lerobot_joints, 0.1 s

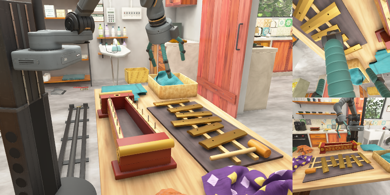R joints -16 43 34 96 16 63 -9, 619 -27 252, 21 38 -90, -80 -47 -39, 128. Torso joints 845. Base. Camera 655 -974 440, -13 94 -32, 99 14 0
{"j1.pos": -15.5, "j2.pos": 43.5, "j3.pos": 33.8, "j4.pos": 96.5, "j5.pos": 15.7, "j6.pos": 63.1, "j7.pos": -8.6, "grip.pos": 100, "t1.pos": 845.5, "forward.pos": 0.0, "left.pos": 0.0, "turn_left.pos": 0.0}

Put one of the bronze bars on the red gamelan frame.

{"j1.pos": -16.5, "j2.pos": 53.5, "j3.pos": 38.2, "j4.pos": 96.2, "j5.pos": 24.1, "j6.pos": 59.4, "j7.pos": -23.7, "grip.pos": 100, "t1.pos": 846.2, "forward.pos": 0.0, "left.pos": 0.1, "turn_left.pos": 0.0}
